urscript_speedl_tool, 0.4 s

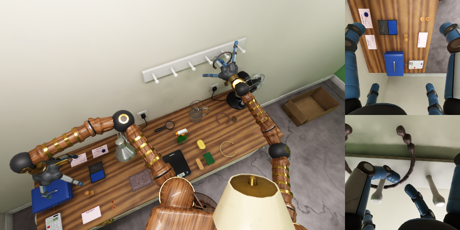R 296 869 906, -40 0 92, -68 -67 -30, 21, tips 0 -20 163, 144 0 159, 0 20 162, -144 0 159. L -595 980 172, 0 100 0, 93 0 -36, 195, tips 0 110 179, 110 0 179, 0 -110 179, -110 0 179. Camera 2357, -1 88 48, 100 1 0

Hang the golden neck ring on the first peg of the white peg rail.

speedl(in_tool([-0.002, 0.000, -0.149, 0.00, 0.00, 0.00]), a=5) # right
rq_move(220) # right
set_thumb([0.000, -0.007, 0.000]) # right
set_index([0.004, 0.000, -0.004]) # right
set_middle([-0.001, 0.007, 0.000]) # right
set_ring([-0.004, 0.000, -0.004]) # right
speedl(in_tool([0.000, 0.000, 0.000, 0.00, 0.00, 0.00]), a=5) # left
rq_move(0) # left
set_thumb([0.000, 0.000, 0.000]) # left
set_index([0.000, 0.000, 0.000]) # left
set_middle([0.000, 0.000, 0.000]) # left
set_ring([0.000, 0.000, 0.000]) # left
